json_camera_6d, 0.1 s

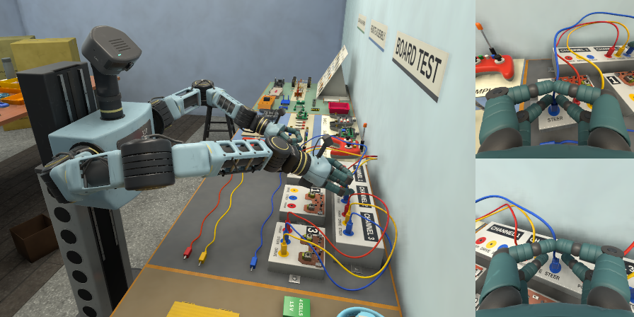R 286 58 853, 91 31 26, 11 42 -90, 0, tips 19 -4 109, 19 8 109, -19 18 131, -19 -18 131. L 216 -40 1134, 86 48 -20, -40 36 -84, 0, tips 19 4 109, 19 -8 109, -19 -10 130, -19 9 130. Base. Camera 539, -1 -90 -43
{"right": {"position": [0.286, 0.058, 0.853], "rotation": [0.392, -0.851, -0.349, 0.113, 0.421, -0.900], "gripper": 0.000, "thumb": [0.019, -0.004, 0.109], "index": [0.019, 0.008, 0.109], "middle": [-0.019, 0.018, 0.131], "ring": [-0.019, -0.018, 0.131]}, "left": {"position": [0.216, -0.040, 1.134], "rotation": [0.331, -0.802, -0.498, -0.396, 0.360, -0.845], "gripper": 0.000, "thumb": [0.019, 0.004, 0.109], "index": [0.019, -0.008, 0.109], "middle": [-0.019, -0.010, 0.130], "ring": [-0.019, 0.009, 0.130]}, "base": [0.000, 0.000, 0.000]}

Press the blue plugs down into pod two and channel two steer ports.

{"right": {"position": [0.286, 0.058, 0.853], "rotation": [0.392, -0.851, -0.349, 0.113, 0.421, -0.900], "gripper": 0.000, "thumb": [0.019, -0.003, 0.108], "index": [0.019, 0.005, 0.107], "middle": [-0.019, 0.017, 0.130], "ring": [-0.019, -0.018, 0.131]}, "left": {"position": [0.216, -0.040, 1.134], "rotation": [0.333, -0.800, -0.499, -0.395, 0.362, -0.844], "gripper": 0.000, "thumb": [0.019, 0.003, 0.108], "index": [0.019, -0.005, 0.108], "middle": [-0.019, 0.000, 0.128], "ring": [-0.019, 0.000, 0.128]}, "base": [0.000, 0.000, 0.000]}
